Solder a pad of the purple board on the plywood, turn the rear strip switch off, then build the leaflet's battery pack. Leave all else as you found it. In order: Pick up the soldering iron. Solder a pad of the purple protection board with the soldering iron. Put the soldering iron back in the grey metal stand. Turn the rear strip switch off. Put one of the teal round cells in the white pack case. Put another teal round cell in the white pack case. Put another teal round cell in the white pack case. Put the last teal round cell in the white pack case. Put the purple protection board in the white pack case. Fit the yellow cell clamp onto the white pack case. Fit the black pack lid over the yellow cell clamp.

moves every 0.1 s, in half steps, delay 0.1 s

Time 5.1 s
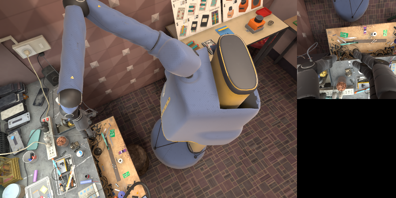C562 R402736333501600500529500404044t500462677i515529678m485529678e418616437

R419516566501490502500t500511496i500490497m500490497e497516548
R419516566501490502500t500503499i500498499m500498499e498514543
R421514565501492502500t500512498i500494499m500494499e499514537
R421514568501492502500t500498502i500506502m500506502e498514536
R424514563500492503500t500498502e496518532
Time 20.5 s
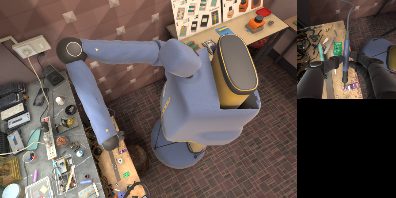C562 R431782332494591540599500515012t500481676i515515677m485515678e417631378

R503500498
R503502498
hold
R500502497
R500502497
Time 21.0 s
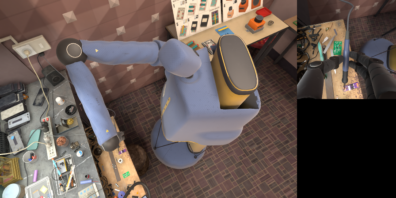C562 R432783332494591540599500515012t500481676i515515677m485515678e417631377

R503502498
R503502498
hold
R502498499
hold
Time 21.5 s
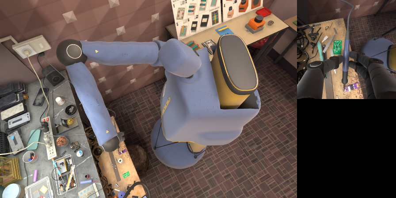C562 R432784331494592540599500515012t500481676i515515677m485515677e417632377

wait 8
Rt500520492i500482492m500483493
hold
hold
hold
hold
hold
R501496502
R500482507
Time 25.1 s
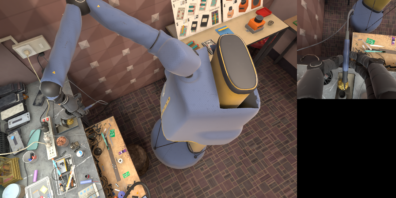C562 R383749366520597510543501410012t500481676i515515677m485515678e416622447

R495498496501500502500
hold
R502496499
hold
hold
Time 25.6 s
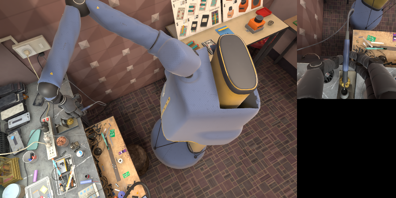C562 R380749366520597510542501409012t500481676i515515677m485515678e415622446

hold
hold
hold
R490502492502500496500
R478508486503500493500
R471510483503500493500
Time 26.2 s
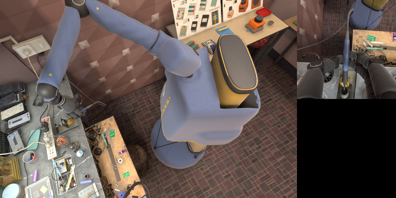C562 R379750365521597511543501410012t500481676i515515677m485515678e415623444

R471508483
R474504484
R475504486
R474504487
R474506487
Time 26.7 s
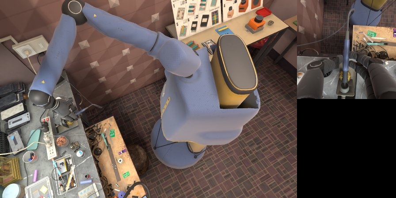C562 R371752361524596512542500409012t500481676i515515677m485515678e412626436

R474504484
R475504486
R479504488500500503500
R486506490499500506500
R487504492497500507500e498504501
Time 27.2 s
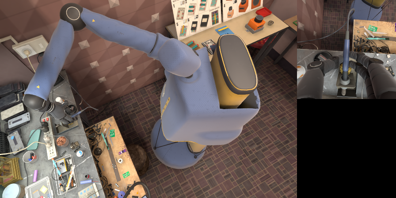C562 R365754358523597511543500410012t500481676i515515677m485515678e410629430

R490504492496500508500
R494500495
hold
hold
hold
hold
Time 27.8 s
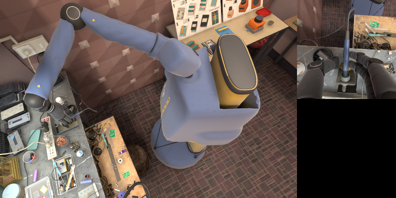C562 R362755357520598509543500410012t500481676i515515677m485515678e410629431

hold
hold
R502498499
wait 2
R502496499
hold
Rt500510496i500491496m500491497
Rt500501500i500499500m500499500
Rt500498500i500501500m500501500
Rt500498500i500503500m500503500
Rt500497500i500504500m500504500
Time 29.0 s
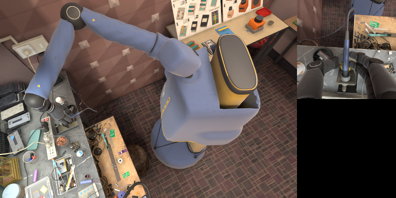C562 R362755357519598509543500410015t500479677i515516678m485516678e410629431

Rt500494500i500508500m500508500
R502498499t500495500
Rt500497500
Ri500503501
Rm500501500
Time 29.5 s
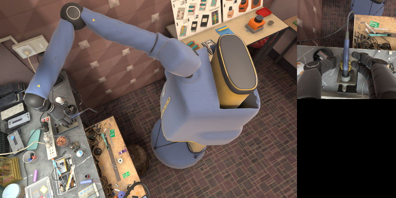C562 R362755357519598509543500410029t500473677i515524678m485525678e410629431

R500486497t500492500i500509500m500509500
R497466495t500484500i500517500m500517500
R490448492t500477500i500524500m500524500
R486440490t500474500i500527500m500527500
R480442489498504504500t500472500i500528500m500528500
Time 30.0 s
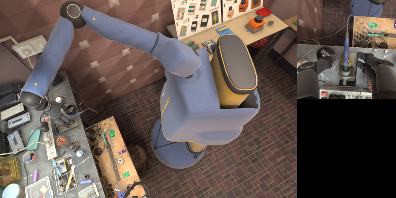C562 R361748356519598509543500410066t500455677i515543678m485543679e411626430

R473452490492514513500t500471500i500528500m500528500
R466466490486524522500t500472499i500528499m500527499e505500560
R456474489482534530500t500475499i500520500m500526499
R451478486477538533500t500485500
R450484484475538534500i500509499
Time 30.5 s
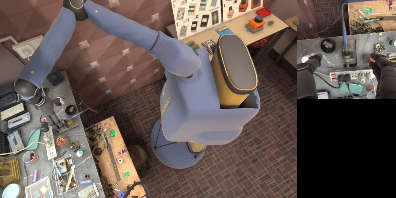C562 R351739354503600497525496403150t500412677i515583678m485586678e414623439

R447484481475538537500t500497500
R447486481473540538500e502528569
R445486477475538537500t500499499i500502500
R438490475475536534500
R428498467475530530500
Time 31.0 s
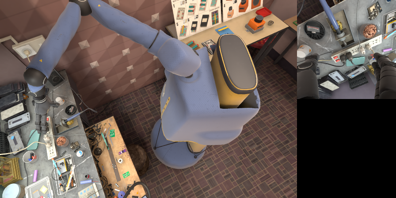C562 R336735348469593481495478403152t500408677i515590678m485591678e414629457

R413506463474526526500e476550504
R416514464479520519500e473550490
R431524468486512515500e473546482
R450530474
R463532482496502505500
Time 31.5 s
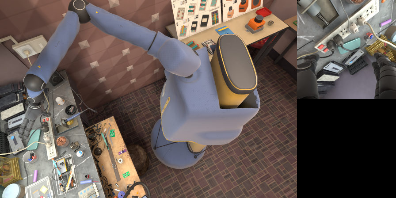C562 R315739340451583474483461410152t500408676i515591678m485591678e409639456

R479526488
R491514494
Rt500500501
hold
Rt500501501
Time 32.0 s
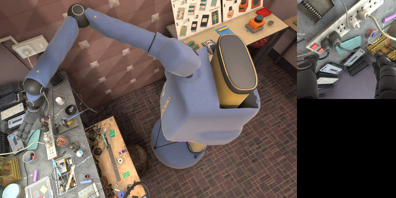C562 R311744338450582473483460410152t500407676i515591678m485591678e406644453

hold
hold
R500498497t500501500
R497500495
R495502493
R494504492
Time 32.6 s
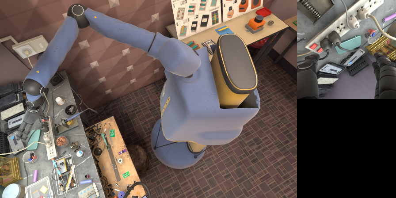C562 R311744338450582473483460410152t500408676i515591678m485591678e406644453

R494502492
R494502492
R495504493
R497506495t500502501
R498506497
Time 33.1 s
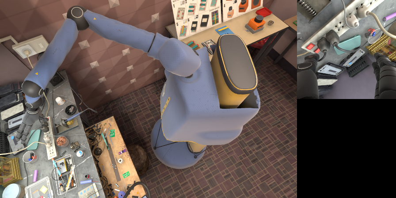C562 R309746336450582473483460410152t500407676i515591678m485591678e405646451

R499506498
R500508497
R502506499
R502506499
R502504499
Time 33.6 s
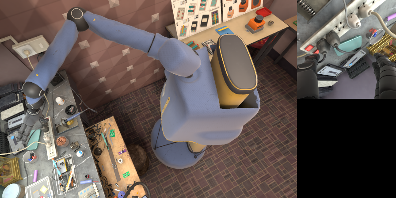C562 R309748336450582473482460410152t500408677i515591678m485591678e404647451

R500506497e499506498
R500504497
R502504496
R502504499
R502506499t500501500
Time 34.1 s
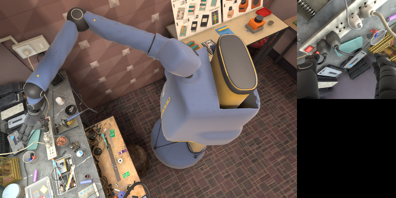C562 R309749336450582473483460410152t500408677i515591678m485591678e404647450

R500506497
R500506497
R500508497
R500508497
R500496497498500501500
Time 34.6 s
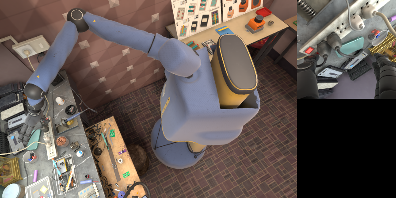C562 R309751336450583474482461410152t500407676i515591678m485591678e404648450

hold
hold
Rt500502501
hold
hold
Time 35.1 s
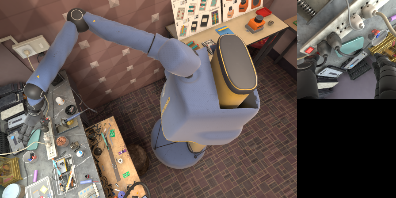C562 R309750336450582474482461410152t500408676i515591678m485591678e404648450

R510480500
R518462505
R526444509t500501501
R534444513500496500500t500505501i500495500m500495500e518470526
R547452518507482500500t500512500i500488500m500488500e524464534
R562464530517464500500t500511499i500488500m500488500e529460541
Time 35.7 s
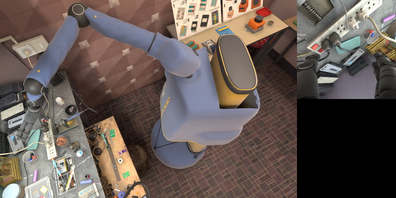C562 R313741338449582473483460410152t500410677i515589678m485590678e407643455

R584482539527444500500t500509499i500489500m500489500e534458549
R599496548534430500500t500507499i500489500m500489500e538458551
R609504551537422501500t500506500i500489500m500489500e539456546
R607502552536422499500t500506500i500489500m500489500e540454536
R609502551538422498500t500506500i500489500m500489500e539450524
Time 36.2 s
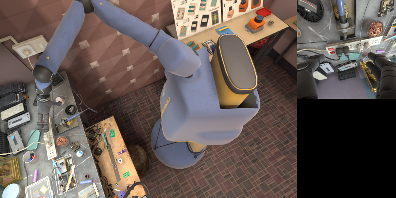C562 R335738349462588470531482407122t500426677i515570678m485571678e417631467

R609504551538422498500t500507500i500488500m500489500e538448512
R609502548538424498500t500508500i500488500m500489500e538446502
R610504550539424500500t500508500i500488500m500489500e538444495
R612506551539422500500t500509500i500488500m500488500e538444488
R610506550535422498500t500509500i500488500m500488500e537446486
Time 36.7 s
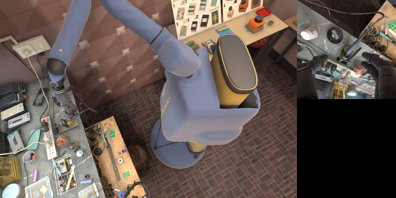C562 R360739362477595479580506440098t500435677i515555678m485556678e428616471

R609508551530420494500t500509500i500488500m500488500
R607508552524418488500t500509500i500488500m500488500
R606510550520420486500t500509500i500488500m500488500e530474511
R597510544517426486500t500511500i500488500m500488500e526476506
R578508535515440487500t500512500i500488500m500487500e510498510
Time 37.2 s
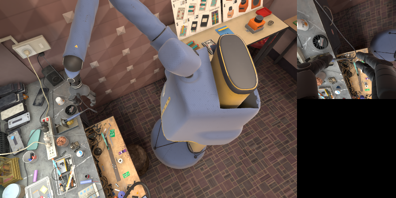C562 R391741377492599492598509517065t500449677i515536678m485537678e438605474

R553506524510458490500t500512500i500494500m500494500e493520517
R527504510507478495500t500513500i500495500m500494500e488520514
Rt500513500
Rt500502499m500498499
Rt500506498i500494498m500493498
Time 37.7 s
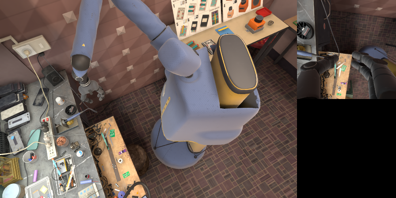C562 R403743383499600499588502548035t500468677i515525678m485525678e439606476

Rt500505500i500499500m500499500
Rt500509498i500495498m500495499 B499500496
Rt500515496i500490497m500491497 B497500490
Rt500501501i500502501m500502501 B494500482
R504496499t500497502 B492500474
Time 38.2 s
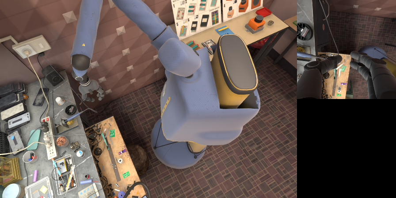C562 R403743385499600499589501546018t500478675i515519676m485519677e441606477

Ri500507502m500507502 B489501467
B487501460
B485501452
B483501445
B481501440
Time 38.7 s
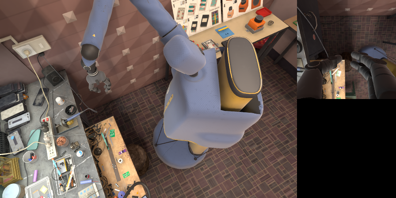C562 R413743403499600499594501535025t500475677i515523678m485523678e462606490

B479501434
B478501429
B476502424
B475502422
B474502418
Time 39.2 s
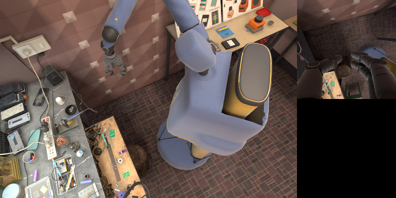C562 R437743434499600499599501511025t500475677i515523678m485524678e505606507

B473502415
B472503414
B472503412
B472502412
B472502413
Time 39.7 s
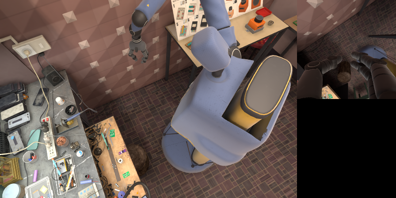C562 R477743464499600499598501481025t500475677i515523678m485524678e564606512

B472503412
R500496497500500500500 B473503415
B474502417
B475502421
B476502423
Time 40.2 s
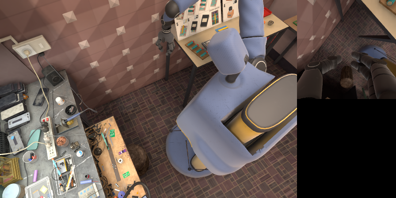C562 R525743479499600500588501452025t500475677i515523678m485524678e622606500

B477502428
B479501434
B481501439
B483501445
B484501452
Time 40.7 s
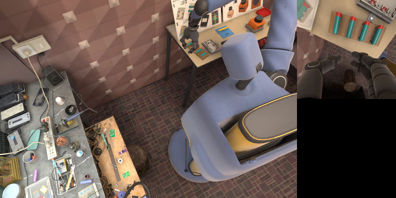C562 R566743481498600500573501431025t500475677i515523678m485524678e665606476

B486501458
B489501465
B492500473
B494500481
B496500488
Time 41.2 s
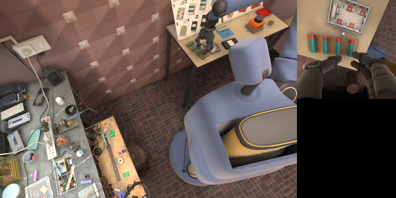C562 R589743477498600500562501422025t500475677i515523678m485524678e686606459

hold
hold
hold
hold
hold
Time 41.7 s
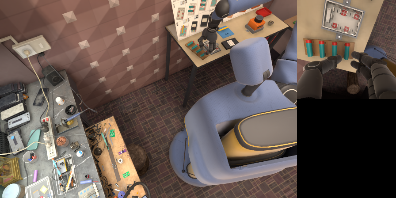C562 R592743477499600500561501420025t500475677i515523678m485524678e689606455

R504512502499502498500
R509530506500504497500
R507538507
R504536502
R500532500
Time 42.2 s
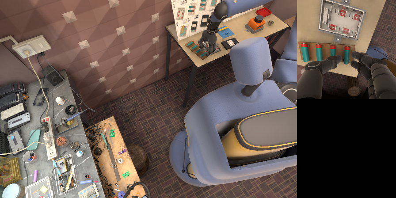C562 R593749478500600500559500419025t500475677i515523678m485524678e688609458

R499528498e493516515
R499516498
hold
R499500498500500500500t500504500i500496500m500496500
R499500498t500505500
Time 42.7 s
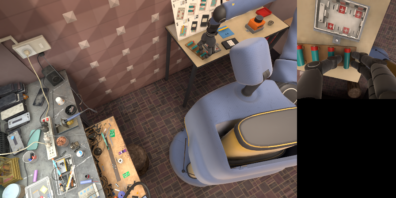C562 R594754478500600500559500419025t500475677i515523678m485523678e687612461

Ri500496500m500496500
Rt500505500i500496500m500495500
Rt500505500i500495500m500495500
Rt500505500i500501500m500499500
Rt500502500i500501500m500501500
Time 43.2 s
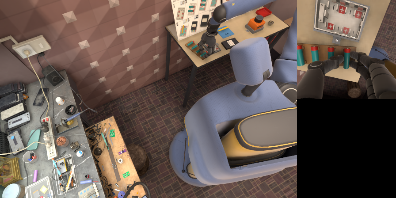C562 R594754478500600500559500419015t500481677i515518678m485518678e687612461

Rt500504498i500497499m500496499
Rt500507496i500492497m500492497
Rt500511495i500489496m500489496
Ri500490497
Rm500491497
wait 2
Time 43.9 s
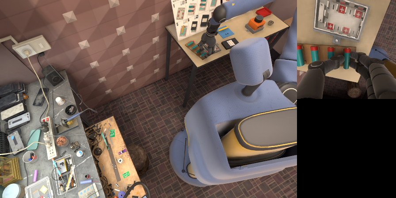C562 R594754478500600500559500419012t500483676i515518677m485518678e687612461

R499482498
R500464500
R510450503500502500500
R523450508500506500500
R552468522500514500500e563512485
R576486535500520500500e586540494
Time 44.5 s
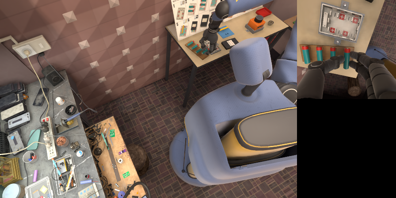C562 R596746479500600500558500418012t500483676i515517678m485517678e692608457

R588498541500522500500e591550495
R581500539500520500500e588562500
R554508525500514497500e559554508
R528518512
R507514503
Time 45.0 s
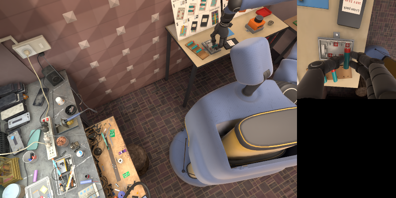C562 R615745489499600500543500410012t500483676i515517678m485517678e713620456

hold
hold
hold
hold
hold
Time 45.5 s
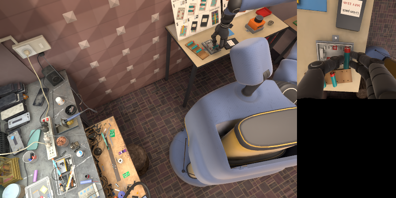C562 R617747489500600500543500410012t500483676i515517678m485517678e713622456

hold
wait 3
R499500498500502500500
R498502497
R498504497
R497504500
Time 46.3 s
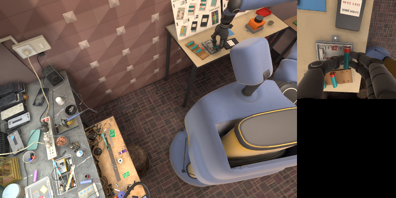C562 R616748489500600500542500409012t500483676i515517678m485517678e713622457

R499506498
R499506498
R498506497
R498504497
R499504498
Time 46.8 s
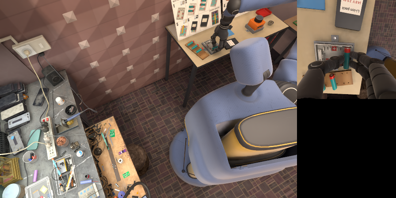C562 R616750489500600500542500409012t500483676i515517678m485517678e713623458

R499504498
R499504498
R498506497
R499498498
hold
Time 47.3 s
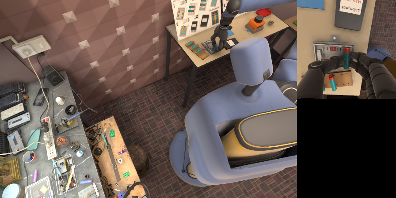C562 R616751489500600500542500409012t500483676i515517677m485517677e713624458

hold
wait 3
Rt500509497i500492497m500492498
Rt500504499i500496499m500497499
Rt500499500i500501500m500501500
Rt500499500i500502500m500502500
